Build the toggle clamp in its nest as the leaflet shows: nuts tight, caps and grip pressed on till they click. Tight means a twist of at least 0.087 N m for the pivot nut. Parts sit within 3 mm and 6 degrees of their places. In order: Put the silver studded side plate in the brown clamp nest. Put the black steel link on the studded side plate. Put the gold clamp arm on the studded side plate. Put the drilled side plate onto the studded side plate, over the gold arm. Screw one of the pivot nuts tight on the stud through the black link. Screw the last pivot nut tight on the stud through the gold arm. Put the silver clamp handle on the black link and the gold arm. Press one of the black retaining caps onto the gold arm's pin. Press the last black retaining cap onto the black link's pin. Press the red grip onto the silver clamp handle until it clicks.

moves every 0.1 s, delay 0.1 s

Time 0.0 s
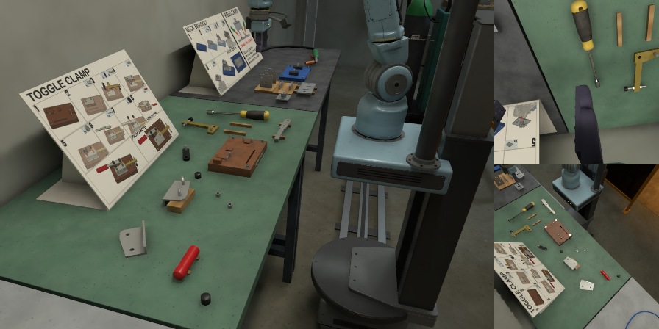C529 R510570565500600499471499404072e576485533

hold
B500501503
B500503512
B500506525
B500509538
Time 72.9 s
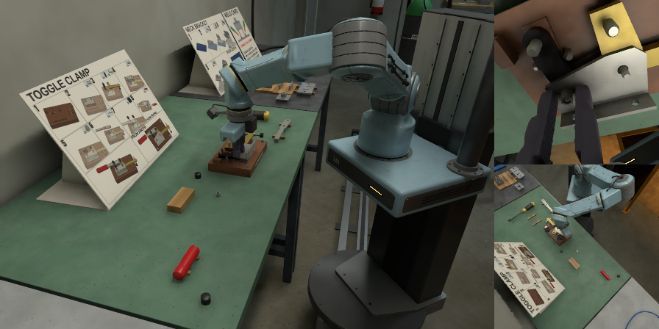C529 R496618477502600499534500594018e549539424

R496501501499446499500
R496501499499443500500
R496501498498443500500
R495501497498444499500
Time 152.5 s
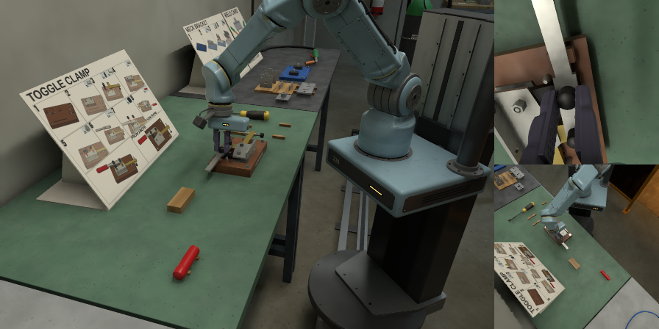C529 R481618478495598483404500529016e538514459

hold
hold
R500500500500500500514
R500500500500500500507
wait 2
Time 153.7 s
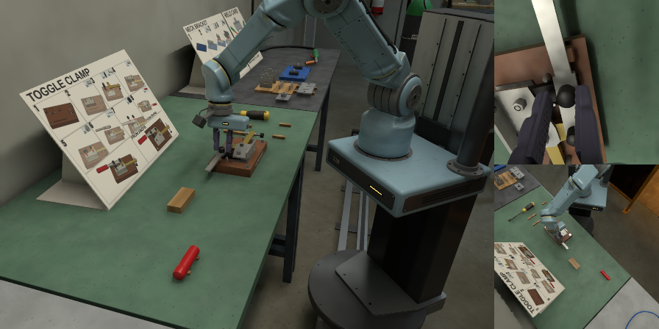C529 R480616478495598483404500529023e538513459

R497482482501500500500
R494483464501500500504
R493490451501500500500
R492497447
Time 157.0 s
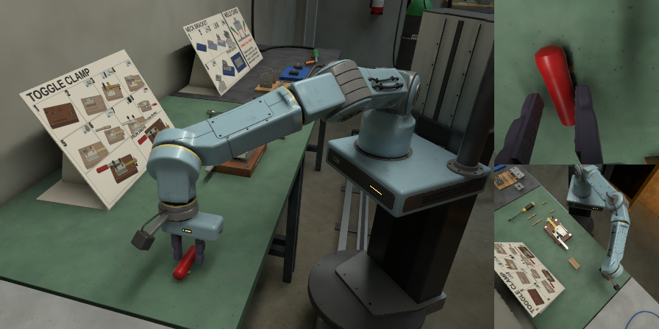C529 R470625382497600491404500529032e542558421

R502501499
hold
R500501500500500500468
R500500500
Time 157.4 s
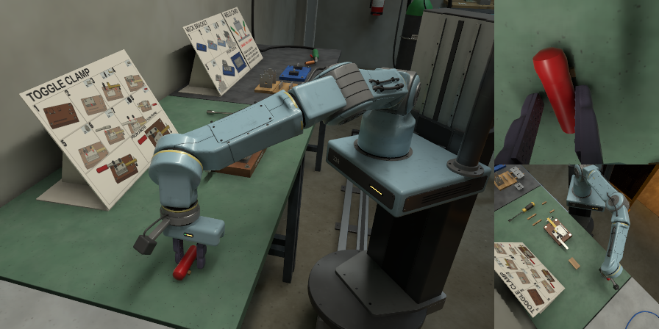C529 R470627382497600491404500529032e543558420

hold
hold
hold
hold
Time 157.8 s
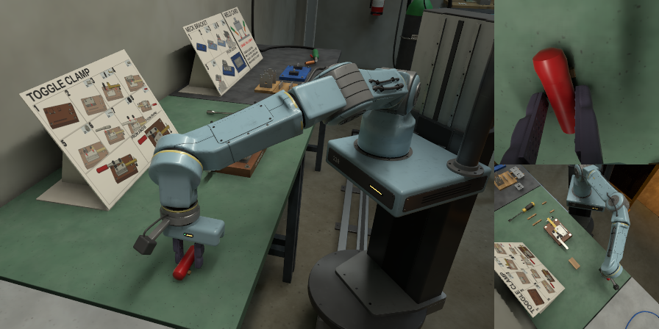C529 R470627382497600491404500529022e543558420

hold
hold
hold
hold
R500492500
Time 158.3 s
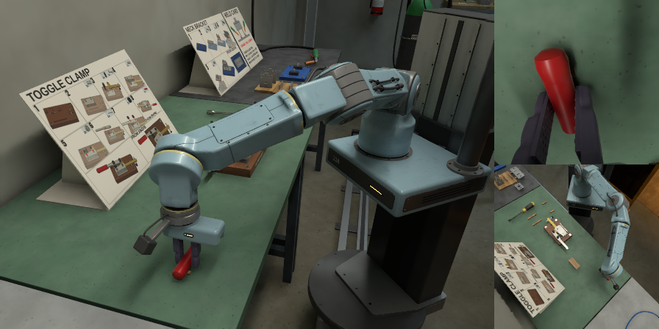C529 R470627382497600491404500529020e543558420

R500482501
R501469508
R502462518
R505468533
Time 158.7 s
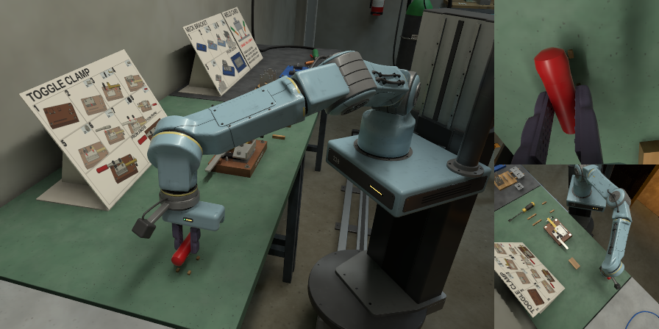C529 R470617384497600491404500529020e544553421

R507481547
R507492554
R508497556501500500500
R508500556
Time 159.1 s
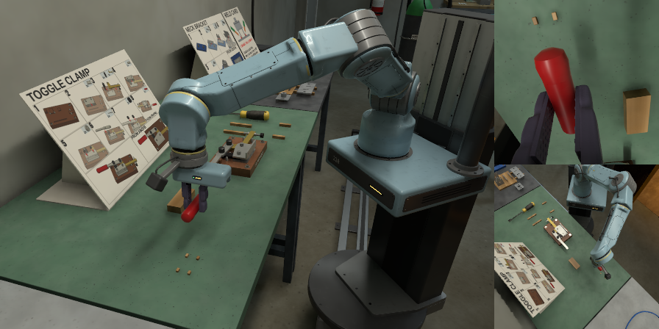C529 R473610405497599490404500528020e549536426

R508500556
R507501556e500481515
R507503554e498485515
R506509546e495490514
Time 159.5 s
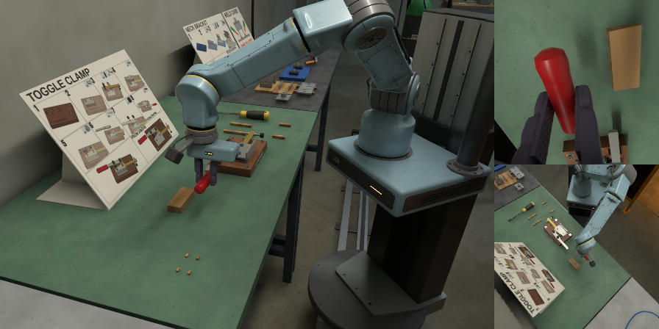C529 R476610429497600491404499528020e551526432

R505514535e492495511
R503515520
R501512508501500500500
R500507502
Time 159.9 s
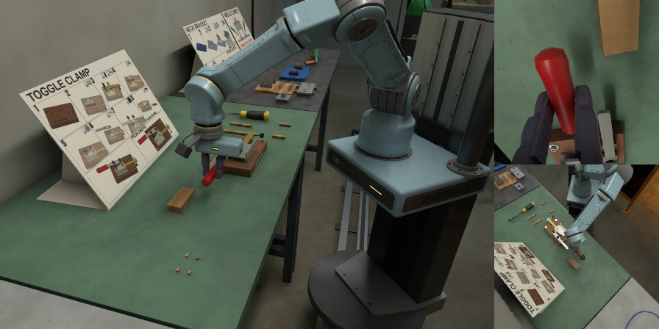C529 R477616441497600491404499529020e548523437

hold
R500500500
hold
R499501500
R496502501
R491504503
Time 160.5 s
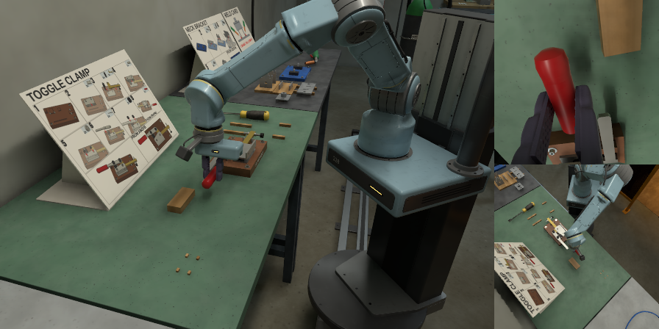C529 R477617442497600492404499528020e547524437

R487506505500500499500
R485508506499500499500
R487506506
R492504505
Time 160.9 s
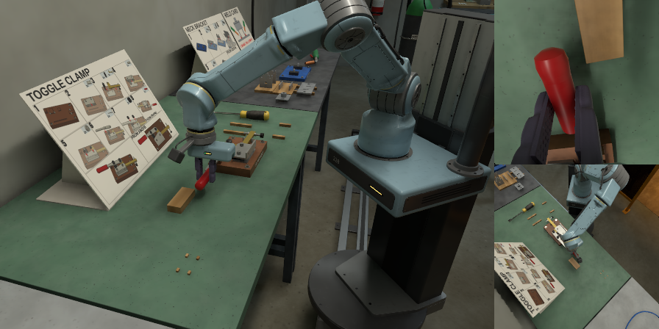C529 R472620443498600492404500528020e542527438

hold
hold
hold
R500500501
R500500502
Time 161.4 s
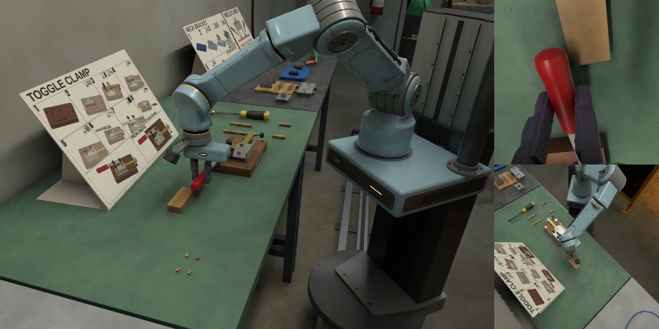C529 R470621445498600491404500528020e540529439

R501499503
R501499503
hold
R500501502
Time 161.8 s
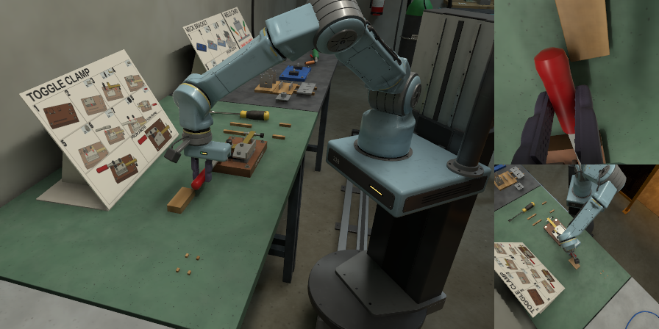C529 R470620446498600491404500528020e540528439

R501500502
R501500502
R501500503
R501500504
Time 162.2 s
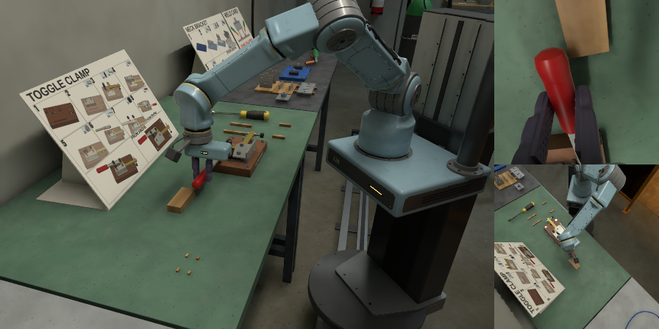C529 R471620446498600491404500528020e540528440

R501500506
R502501505
R502501505
R502501505
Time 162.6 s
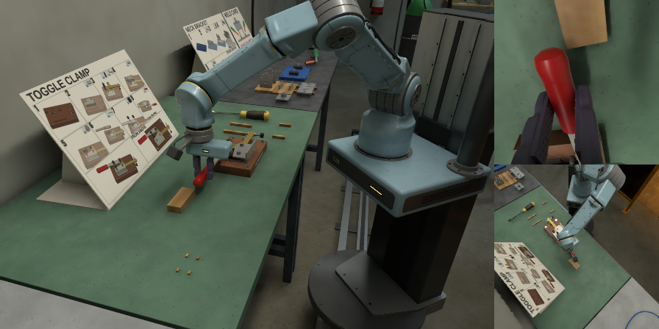C529 R471620449498600491404500528020e540527440

R502501506
R502500506
R502500505
R501501505
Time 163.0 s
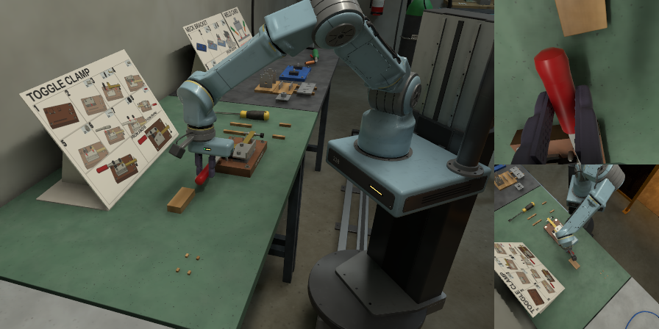C529 R472620451498600491404500528020e540526441

R501501506
R502501506
R502500506
R501500505
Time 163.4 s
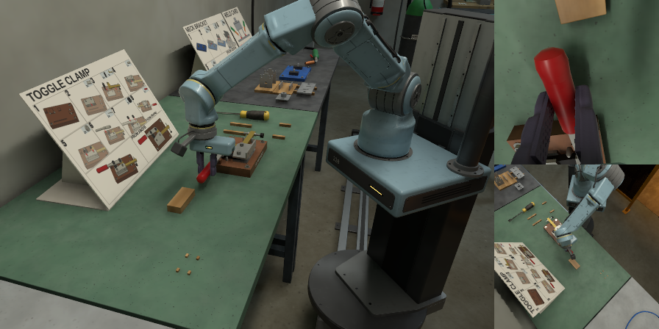C529 R473620453498600491404500528020e540525442

R501501505
R502501506
R502501506
R502501505
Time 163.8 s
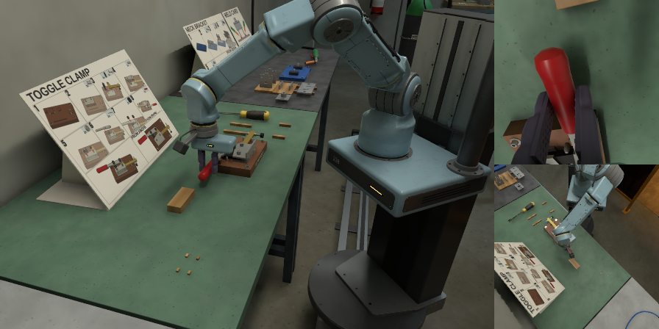C529 R473620456498600491404500528020e539524443

R501501505
R501501506
R502501506
R502501505
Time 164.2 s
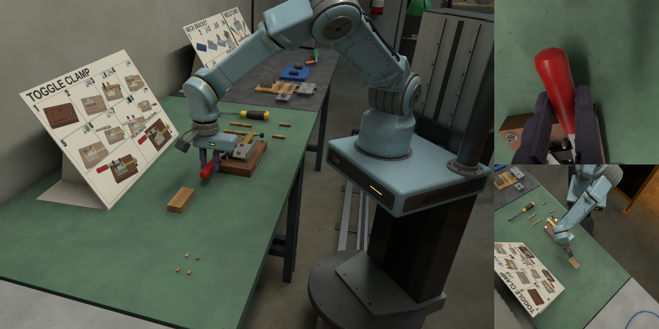C529 R474620458498600491404500528020e539524445

R501501505
hold
hold
R501500503501500500515
R500500502501500500507
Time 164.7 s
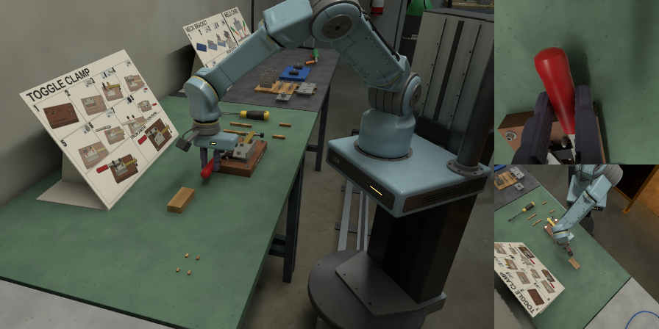C529 R474620459498600491404500528020e539523445

hold
hold
hold
hold
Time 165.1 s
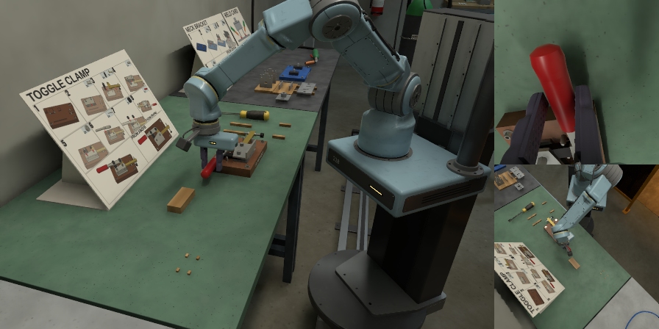C529 R474620459498600492404500528027e539523445

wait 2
R499498500
R499496501
R499492501
R500486500500500500512
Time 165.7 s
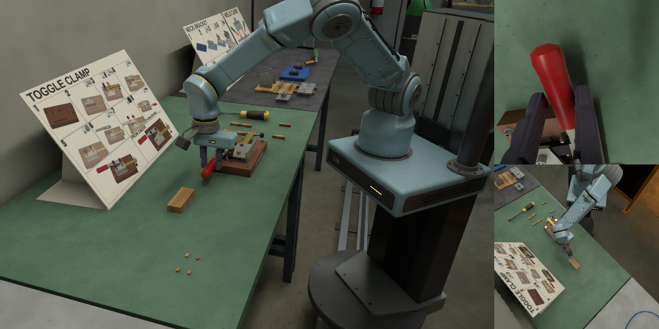C529 R474619459498600492404500528027e539523445

R502474499
R505465498500500500536
R509459496
R513461495500500500522
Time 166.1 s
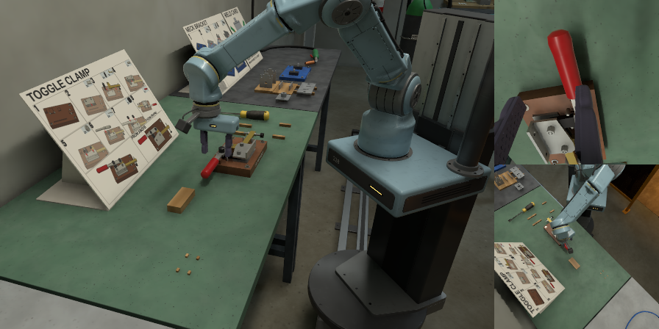C529 R476607459497600491404500528057e544517447

R516467495
R516475495
R512483496
R508490497
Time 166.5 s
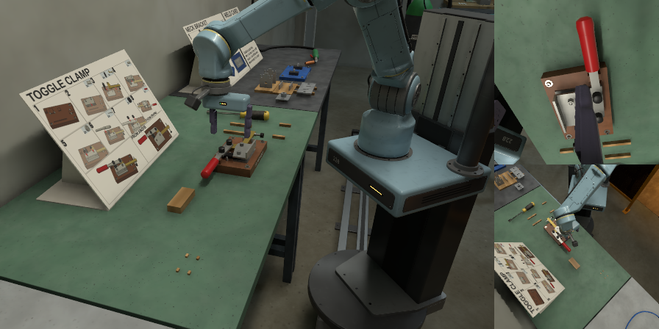C529 R482594457497600491404500528072e554508449

hold
hold
hold
R500500500
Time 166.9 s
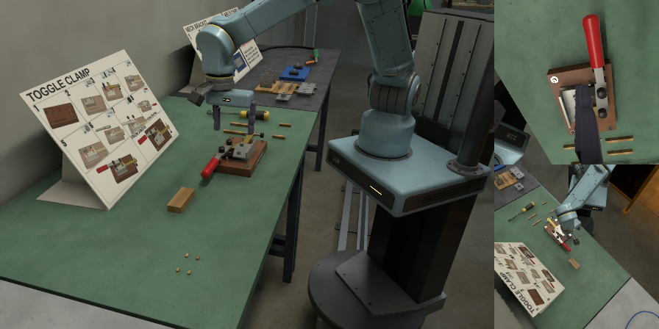C529 R484592456498600491404500528072e557506449

hold
hold
hold
hold
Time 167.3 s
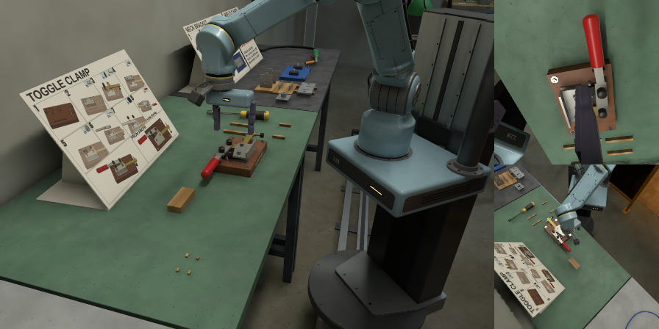C529 R484592456498600491404500528072e557506449

hold
hold
hold
hold
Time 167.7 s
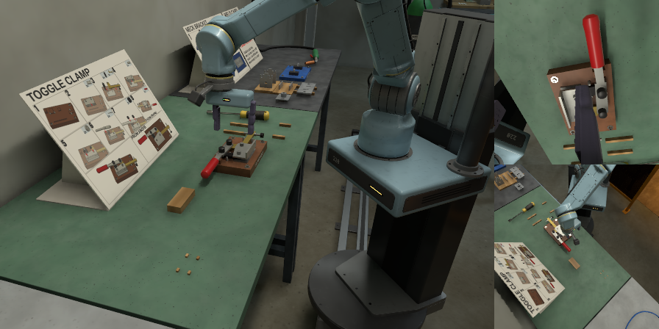C529 R484592456498600491404500528072e557506449

done
